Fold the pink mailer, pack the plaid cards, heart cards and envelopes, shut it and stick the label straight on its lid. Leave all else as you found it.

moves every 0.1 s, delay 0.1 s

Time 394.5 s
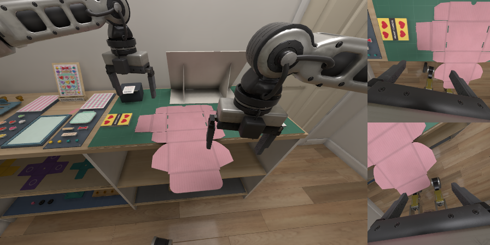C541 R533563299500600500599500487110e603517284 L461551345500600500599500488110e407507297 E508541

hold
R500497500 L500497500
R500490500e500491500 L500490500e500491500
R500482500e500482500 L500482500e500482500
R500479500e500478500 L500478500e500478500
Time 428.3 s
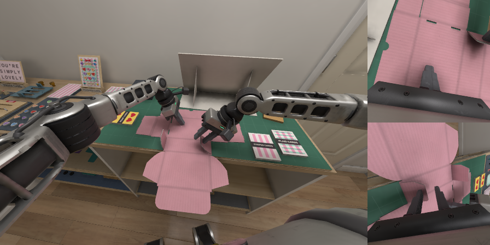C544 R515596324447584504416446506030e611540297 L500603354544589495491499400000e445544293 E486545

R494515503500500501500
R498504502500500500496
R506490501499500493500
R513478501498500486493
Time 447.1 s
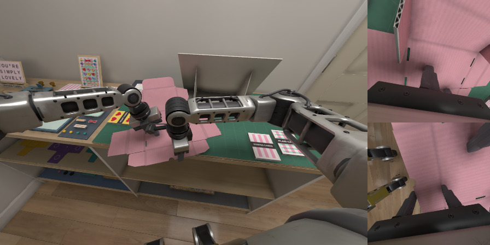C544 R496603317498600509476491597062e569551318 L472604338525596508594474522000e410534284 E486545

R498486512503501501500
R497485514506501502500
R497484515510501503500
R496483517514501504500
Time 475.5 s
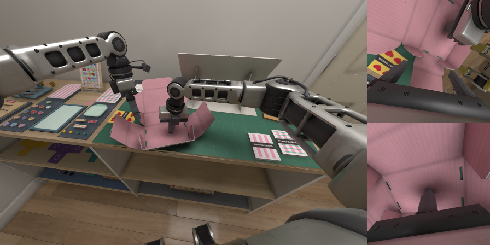C544 R486604342481598496595519523000e564544320 L455576343507598483539481410105e419522288 E486545

L502523509498515499500
L501532509498511499500
L500524506499506500500
L500509503500502500500
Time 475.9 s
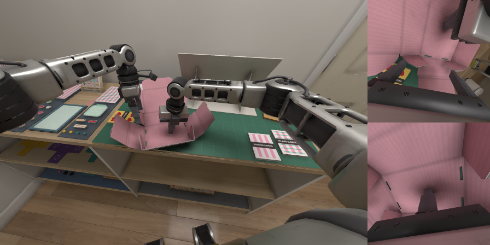C544 R486604341481598496595519523000e564544320 L455585346505598479523479405110e425528291 E486545

hold
L499501502
L499502501
L500506496
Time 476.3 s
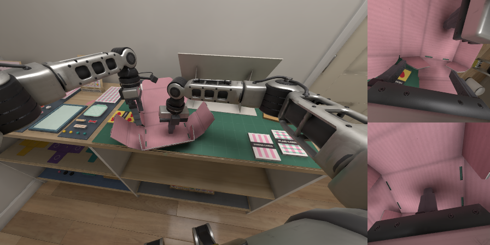C544 R486604341481598496595519523000e564544320 L455585346505598480523479405110e424528291 E486545

L502509490500500500500
L502507486501501500500e482497493
L503506481502502500500
L504507479502501500500
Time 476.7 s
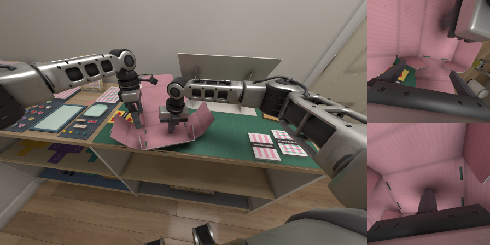C544 R486604342481598496595519523000e564544320 L456585341504599486522485404110e417526288 E486545

L504510480501501501497
L503514484502500501500
L502517487504500501485
L501517492502500501500
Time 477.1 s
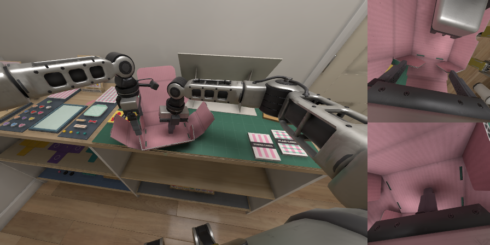C544 R486604342481598496595520523000e564544321 L458587335502600496522496403092e409524284 E486545

L500515498500500501485
L501516499500500501500
L501515500501500500486
L501516499502500500500
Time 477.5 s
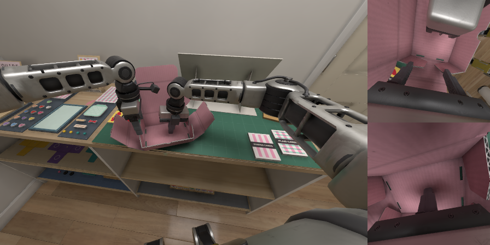C544 R486604342481598496595519523000e564544321 L458588335500600499522499403062e409525283 E486545

L501515500503499501489
L501516499503499501500
L501514500504499501491
L501515500504499501500
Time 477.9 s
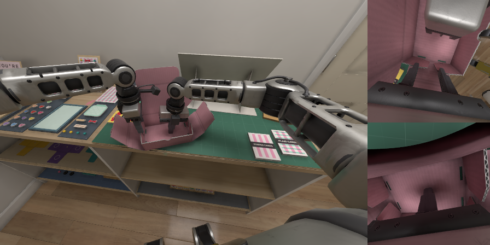C544 R486604342481598496595519523000e564544321 L458589335499600506523506403040e407525283 E486545

L501513500503500501500
hold
L500513498
hold
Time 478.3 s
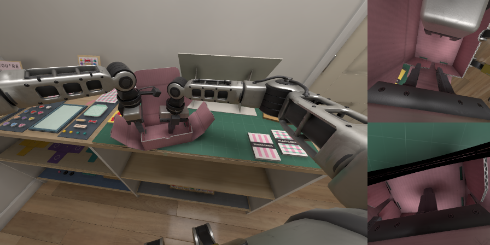C544 R486604342481598496595519523000e564544321 L458589336498599511523511403039e407525282 E486545

hold
R508494501
R515472503
R517454505
R516447505e516473500
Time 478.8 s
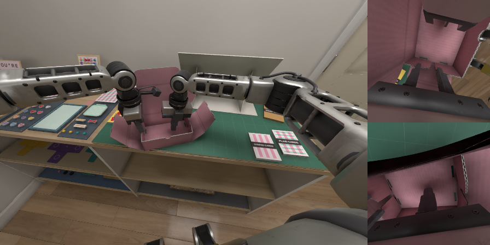C544 R492591342481598496595519523000e569539320 L459589336498599511523511403039e407524282 E486545

R520450506500500501500e519475498 L500513497498499500500
R525455507499500503500e524481495
R535467508497500507500e536491489
R543478510497499511500e545499483
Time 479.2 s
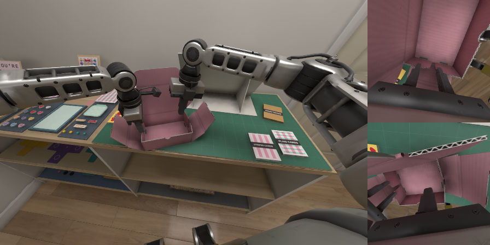C544 R502574345476597494594524523000e580531318 L459589336498599512524512404039e407524282 E486545

R548486512497499513500e546504479
R549490512497500512500e542504477
R550500512497500508500
R547512512498500505500
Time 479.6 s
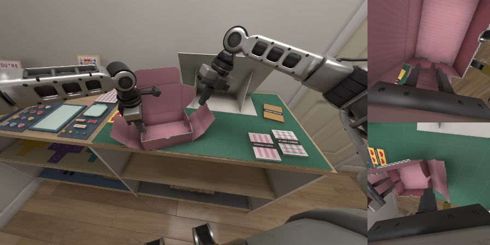C544 R523570350461591490589541522000e598533309 L459589336498599512524512404039e407524282 E486545

R530528508
R511537504500500500500
R491531499
R479518496500500499511
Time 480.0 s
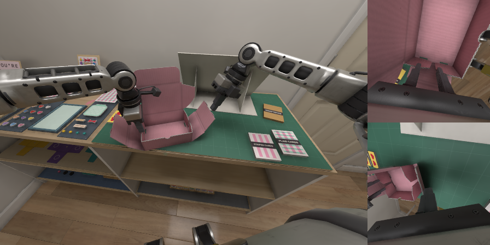C544 R529582351459591490588542522000e602537305 L459589336498599511524512404039e407524282 E486545

R473510494
R472509494500500500526
R471508494e487501509
R468510494500500500505
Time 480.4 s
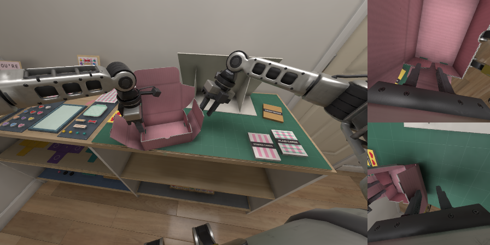C544 R518586348459591489588542522037e596539309 L459589336498599511524512404039e407524282 E486545

R471502495501500500500 L499513497
R472502494502500500500
R473507496506501502500
R474512498511503503496
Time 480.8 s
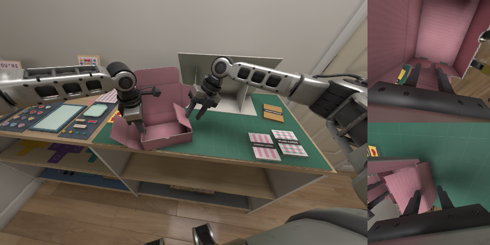C544 R507587346458591494588542523042e591540312 L459589336498599512524512404040e407524282 E486545

R482514501514503499500
R491513503515503495500
R497512505515504492500
R499511505515504491497
